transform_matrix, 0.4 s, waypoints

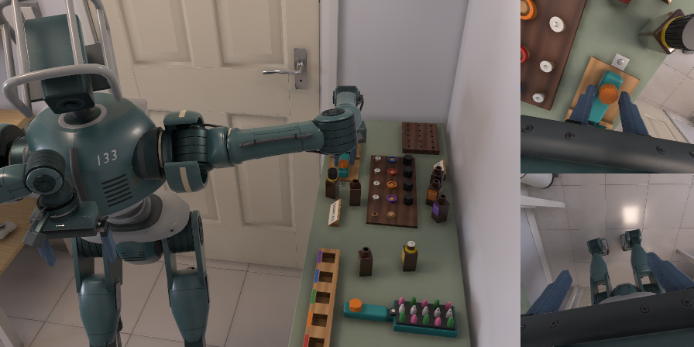R 288 20 242, 0 0 -100, 0 -100 0, 110. L -217 601 53, 0 0 -100, 1 -100 0, 36. Base. Camera 976 415 952, -79 -4 -61, 1 100 -7
right matrix: 1.000 0.000 0.000 0.288 0.000 -1.000 0.000 0.020 0.000 0.000 -1.000 0.242; gripper: 0.110
left matrix: 1.000 0.008 0.004 -0.217 0.008 -1.000 -0.004 0.601 0.004 0.004 -1.000 0.053; gripper: 0.036
base: 0.000 0.000 0.000

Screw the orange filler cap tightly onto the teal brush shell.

left matrix: 0.657 0.754 -0.002 -0.217 0.754 -0.657 -0.004 0.601 -0.004 0.001 -1.000 0.053
